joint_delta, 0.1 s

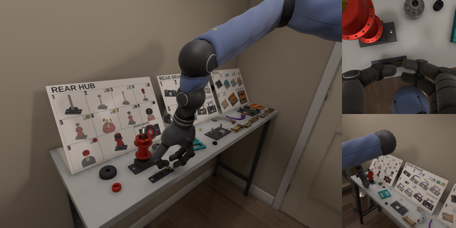R joints 113 44 -125 118 -68 -8 -73, 720 -294 38, 21 -10 -97, -59 -81 -4, 9, tips 0 -16 159, 15 15 160, -15 15 160. Torso joints 674. Base. Camera 548 161 421, 34 -86 -38, -92 -39 7

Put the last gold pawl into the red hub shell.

R479507509501501479488501t500500500i500500500m500500500 T501 B500500500
